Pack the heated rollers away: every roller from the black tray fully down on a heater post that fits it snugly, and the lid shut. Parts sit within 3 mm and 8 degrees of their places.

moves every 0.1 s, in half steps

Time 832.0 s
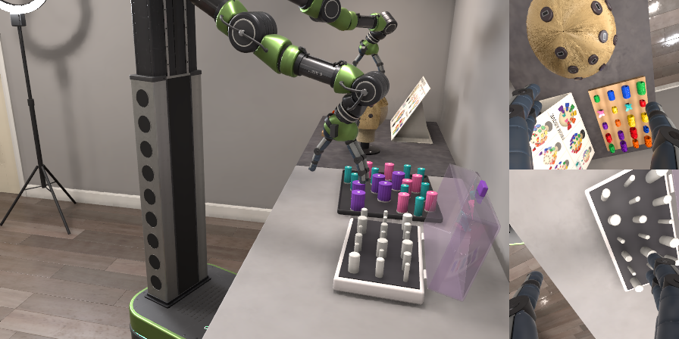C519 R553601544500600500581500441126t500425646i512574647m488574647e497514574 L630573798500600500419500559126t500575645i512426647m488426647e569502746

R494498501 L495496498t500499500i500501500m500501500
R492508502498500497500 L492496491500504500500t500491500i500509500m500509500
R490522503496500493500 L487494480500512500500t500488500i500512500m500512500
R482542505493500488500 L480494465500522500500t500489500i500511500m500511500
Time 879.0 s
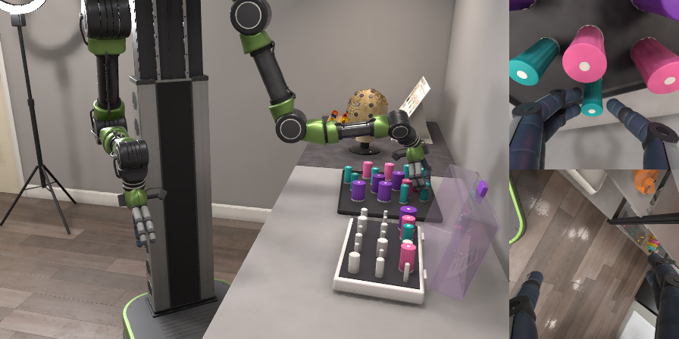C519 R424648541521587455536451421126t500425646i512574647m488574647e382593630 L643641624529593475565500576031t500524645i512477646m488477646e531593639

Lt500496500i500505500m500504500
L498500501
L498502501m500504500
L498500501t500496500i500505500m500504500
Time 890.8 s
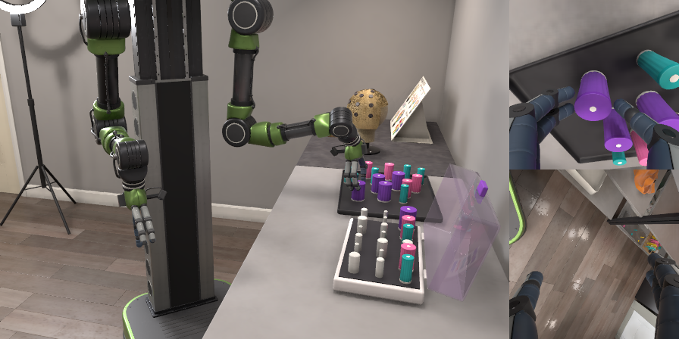C519 R424648541521587455536451421126t500425646i512574647m488574647e382593630 L588641627517598488559500581046t500532646i512469647m488469647e488599648

Lt500494500i500505500m500505500
L500502500t500494500i500505500m500505500
L498494501t500494500i500505500m500505500
L498482501t500499500i500501500m500501500
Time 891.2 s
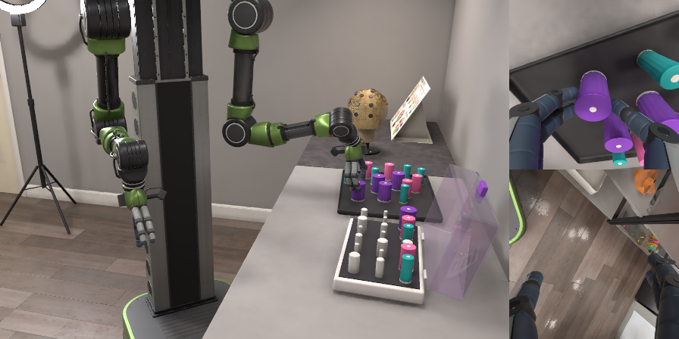C519 R424648541521587455536451421126t500425646i512574647m488574647e382593630 L588641627517598488559500581038t500528646i512472647m488473647e488599647

L498466480500502500500t500494498i500504499m500503499
L501452444500504500500t500489496i500508498m500507498
L505446406500510500500t500486495i500511497m500510497
L505444378500512500500
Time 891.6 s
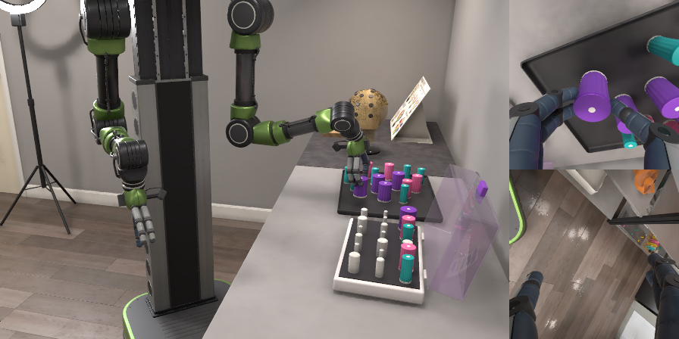C519 R424648541521587455536450421126t500425646i512574647m488574647e382593630 L589634618517598488561499579036t500526645i512473647m488473646e491599647

L506446364498516501500i500512497m500511497
L506448359498516501500
L504452356498520501500
L504454356498520501500
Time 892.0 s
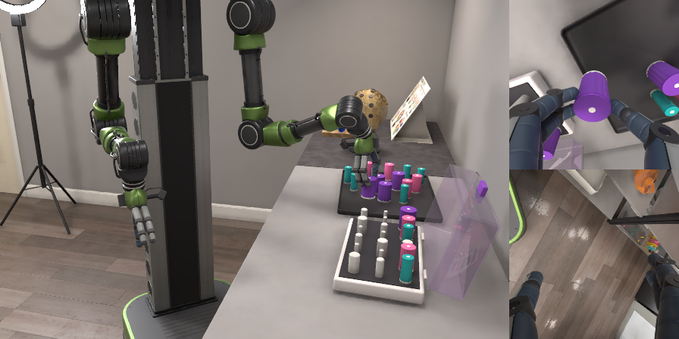C519 R424648541521587455536451421126t500425646i512574647m488574647e382593630 L590626596515598486568499573036t500526645i512473647m488473646e502599641

L504454356498520501500
L504454356498520501500
L506456355498522501500
L505458353500522500500
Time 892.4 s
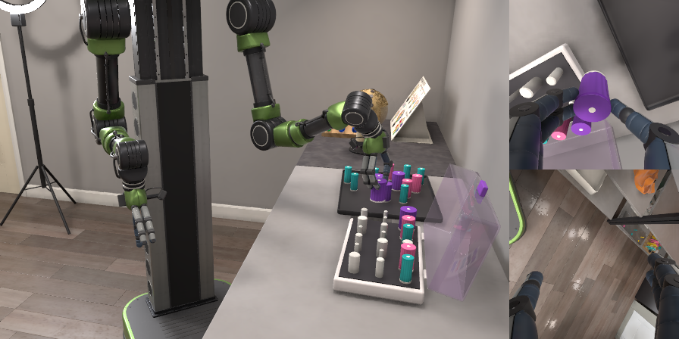C519 R424648541521587455536451421126t500425646i512574647m488574647e382593630 L591620575514598485575500566036t500526645i512473647m488473646e513597629

L505462353500522500500
L505464353500520500500
L505468353497520499500
L504470351497520499500
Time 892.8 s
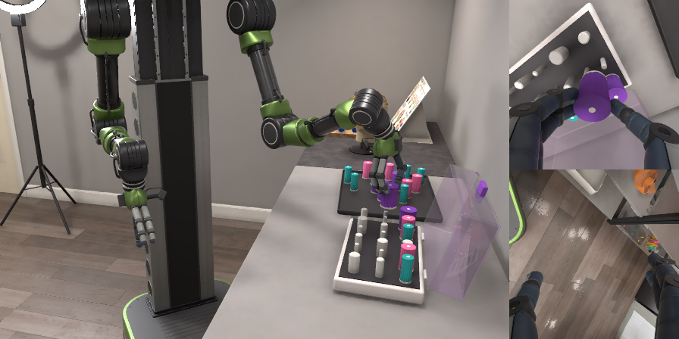C519 R424648541521587455536451421126t500425646i512574647m488574647e382593630 L592615552512598484582500557036t500526645i512473647m488473646e521591614

L504476351497520499500
L504484351497518499500
L506494355497518499500
L505508362497516499500
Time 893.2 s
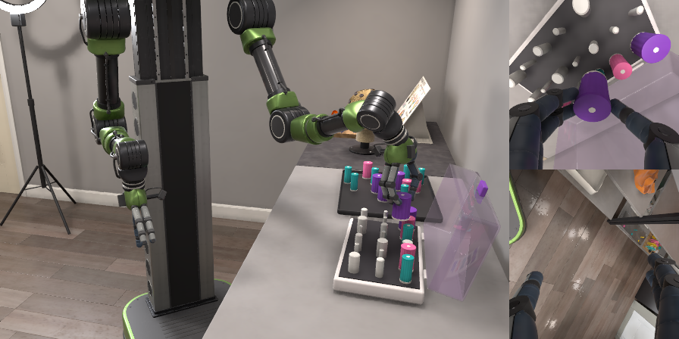C519 R424648541521587455536451421126t500425646i512574647m488574647e382593630 L593612525510598482588500547036t500526645i512473647m488473646e527582599

L504522388498514501500
L502536426498512501500
L502536462
L500526488
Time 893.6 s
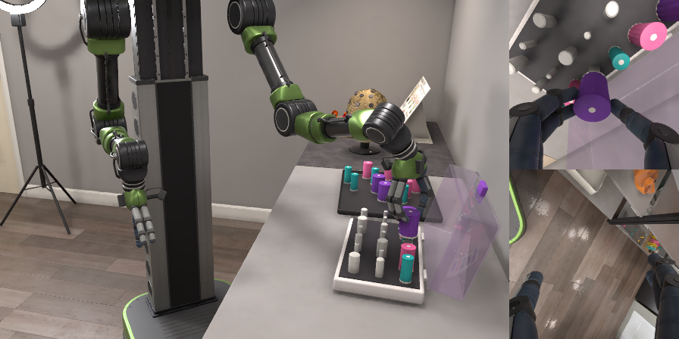C519 R424649540521587455536451421126t500425646i512574647m488574647e382593630 L593617512508598482591500541036t500526645i512473647m488473646e529575589

L499512498499502498500
hold
hold
hold
L499504503
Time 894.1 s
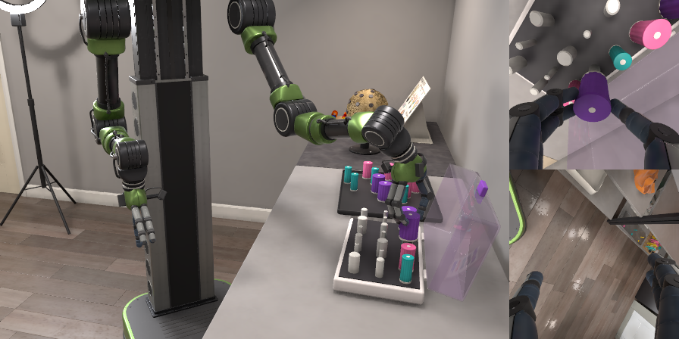C519 R424648541521587455536451421126t500425646i512574647m488574647e382593630 L593618512509598481591500541036t500526645i512473647m488473646e529575589

L499510503
L499514503
L499518503
L499524503497500499500
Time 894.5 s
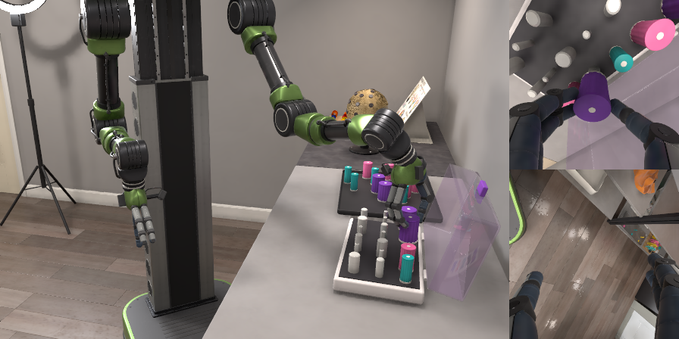C519 R424648541521587455536451421126t500425646i512574647m488574647e382593630 L593620512509598481591500541036t500526645i512473647m488473646e529575590

L499532503496500500500
L500544504
L500552504494500501500
L499548503
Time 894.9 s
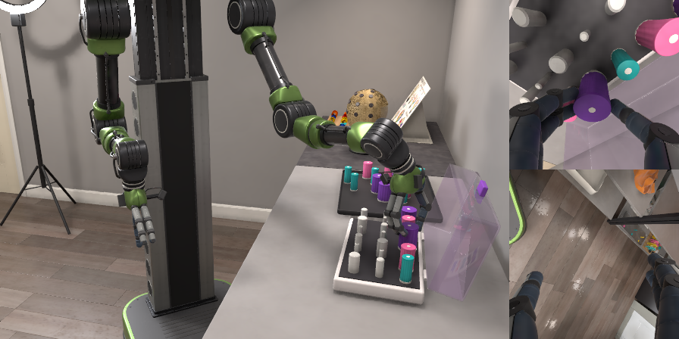C519 R424648541521587455536451421126t500425646i512574647m488574647e382593630 L593627512508597479591501541036t500526645i512473647m488473646e529577591

L499540503
L498524501
L499512503500500500500
hold
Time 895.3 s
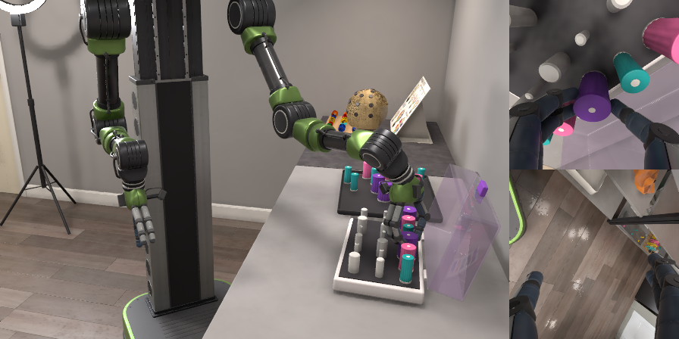C519 R424648541521587455536451421126t500425646i512574647m488574647e382593630 L593632512508597478591502541036t500526645i512473647m488473646e528577592

hold
Lt500489497m500511497
hold
Lt500494499i500506499m500506499
L498498501t500499500i500500501m500500501
L498494501t500501500i500498500m500498500
L498492501t500503500i500497500m500497500
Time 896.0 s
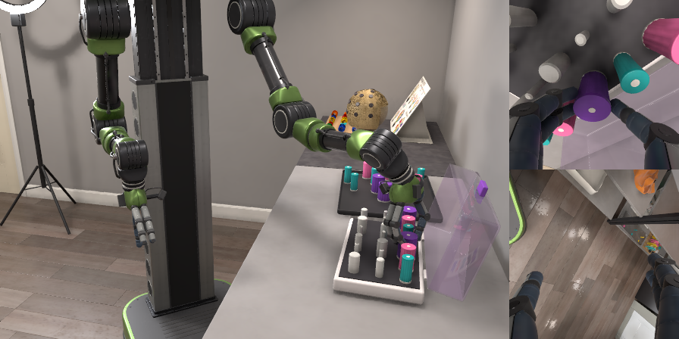C519 R424648541521587455536451421126t500425646i512574647m488574647e382593630 L593632513508597478591502541038t500527645i512472647m488472647e529577592

L498482501t500504499i500497499m500497499
L498470501t500505500i500496500m500496500
L501460518501498502500t500504500i500497500
L505454545503494501500t500503501
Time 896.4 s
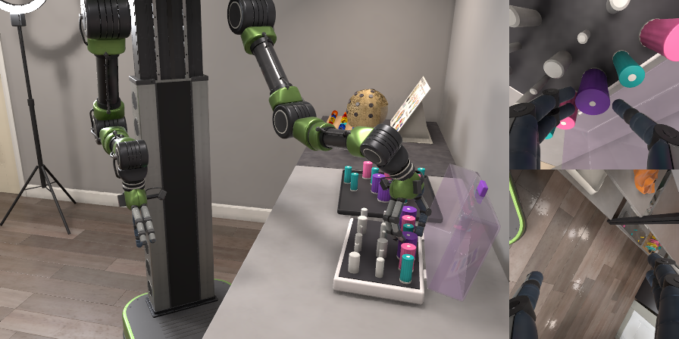C519 R424648540521587455536451421126t500425646i512574647m488574647e382593630 L593629513508597478591502541047t500532645i512468647m488468647e528577592

L513456580505490502500
L517464612506486503500
L521476632507484505500
L524488645507482505500
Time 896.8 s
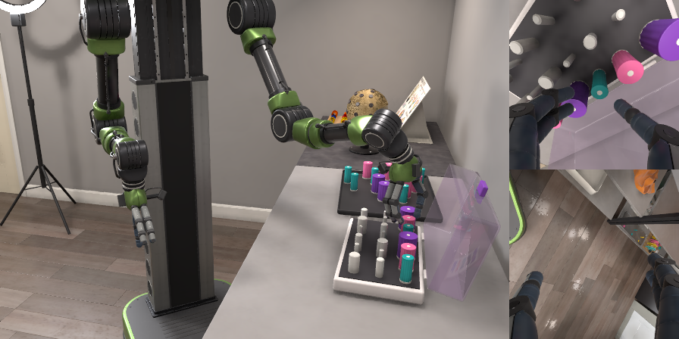C519 R424648541521587455536451421126t500425646i512574647m488574647e382593630 L596623528508598481588502547049t500534646i512467647m488467647e528583600

L524496649507482505500
L525502651509480504500
L522506650509480504500
L522510650509482504500
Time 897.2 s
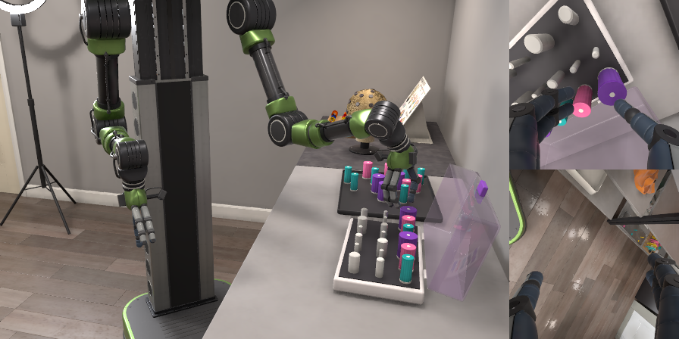C519 R424648541521587455536451421126t500425646i512574647m488574647e382593630 L600623551507599486583502556049t500534646i512467647m488467647e526589612

L520512651507482505500
L520512651507482505500
L520512651507482505500
L519514650507480505500
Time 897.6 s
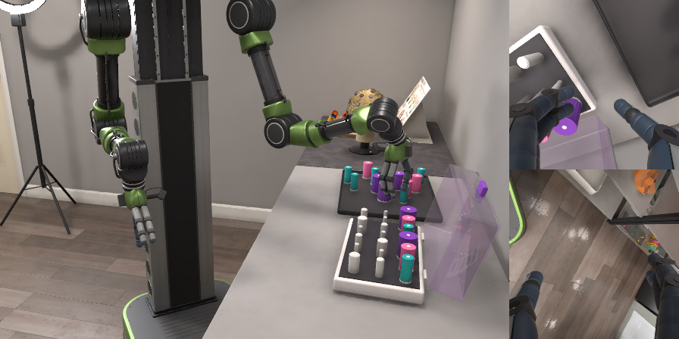C519 R424648541521587455536451421126t500425646i512574647m488574647e382593630 L604625575505599490577502564049t500534646i512467647m488467647e523593622

L519516650507480505500
L519516650507480505500
L519516650507480505500
L519518650509480504500
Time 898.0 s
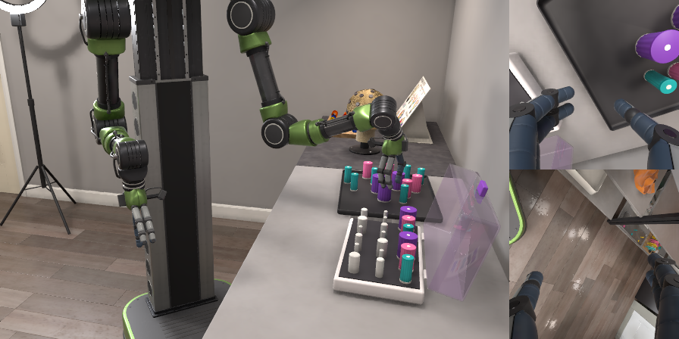C519 R424648541521587455536451421126t500425646i512574647m488574647e382593630 L607627596503600494571502571049t500534646i512467647m488467647e521596631

L518520646509482504500
L516522635509482504500
L512522608506484503500
L506522572504486503500
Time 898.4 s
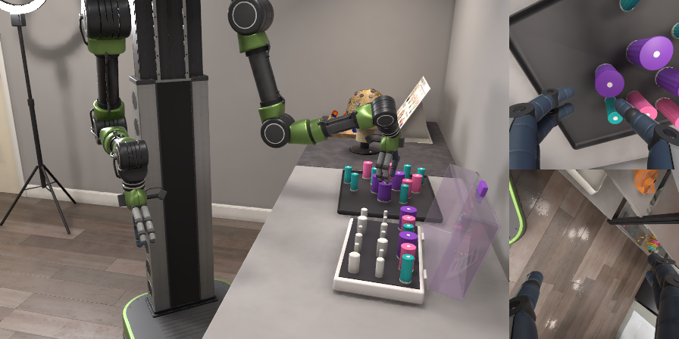C519 R424648541521587455536451421126t500425646i512574647m488574647e382593630 L610631621501600498562501579049t500534646i512467647m488467647e520596636

L503518537504492503500
L500510516503496501500
hold
hold
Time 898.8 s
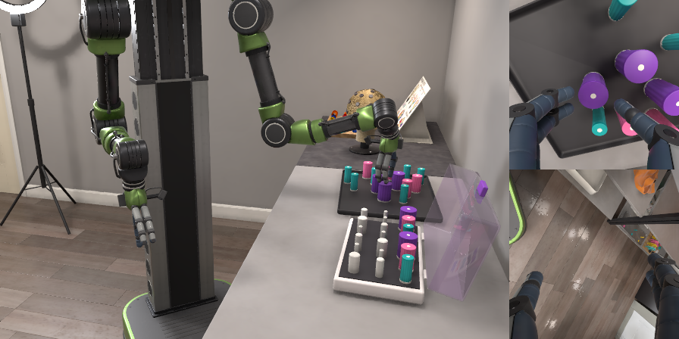C519 R424648541521587455536451421126t500425646i512574647m488574647e382593630 L611634625500600500559500581049t500534646i512467647m488467647e520597637

hold
L498512501
L498524501
L498536501
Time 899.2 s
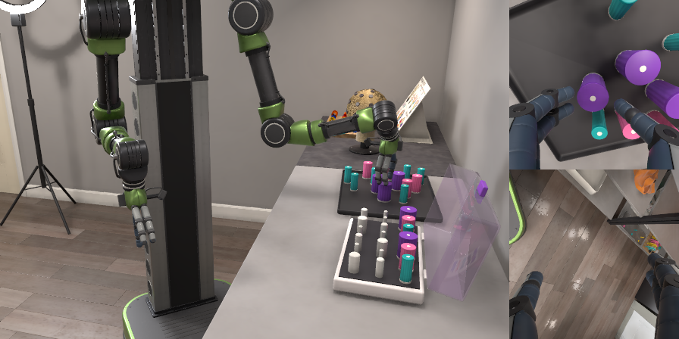C519 R424648541521587455536451421126t500425646i512574647m488574647e382593630 L611636626500600500559500581049t500534646i512467647m488467647e520597637

L498538501
L498528501
hold
hold
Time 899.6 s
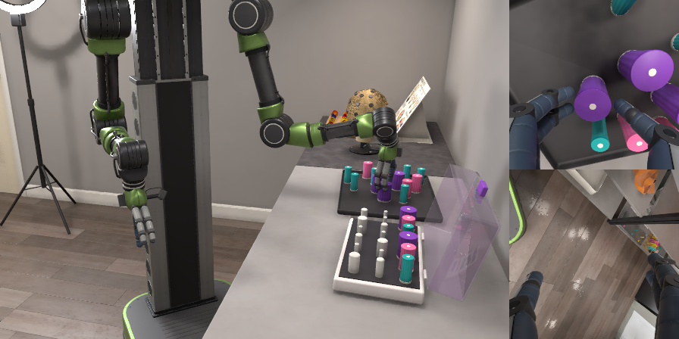C519 R424648541521587455536451421126t500425646i512574647m488574647e382593630 L611640626500600500559500581049t500534646i512467647m488467647e519597637

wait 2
L498500501t500495500i500505500m500505500
hold
L498502501t500495500i500505500m500505500
L498498501t500495500i500506500m500505500
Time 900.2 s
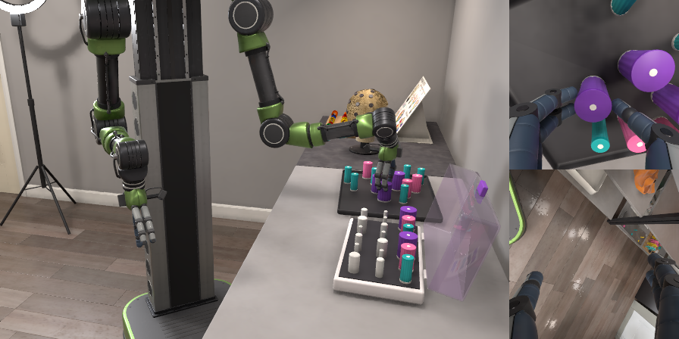C519 R424648541521587455536451421126t500425646i512574647m488574647e382593630 L611641626500600500559500581041t500530646i512471647m488472647e519597637

L498488501t500495500i500506500m500505500
L497472495t500499500i500501500m500501500
L488458466500502500500t500494498i500504498m500504499
L477448430500506500500t500489497i500508498m500507498
